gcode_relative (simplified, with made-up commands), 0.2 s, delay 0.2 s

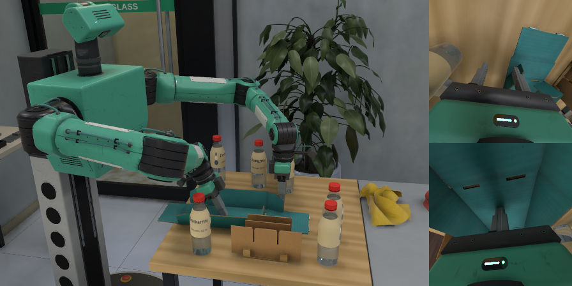R 464 52 798, 43 5 -90, -17 99 -2, 0. L 621 181 825, 2 -9 -100, 19 -98 9, 56. Base. Camera 949 -1062 1493, -39 85 -35, 92 40 -4

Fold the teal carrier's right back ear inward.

T2 G91 G1 X-18.2 Y-12.9 Z-0.9 A-1.0 B-0.4 C0.1 S56.4
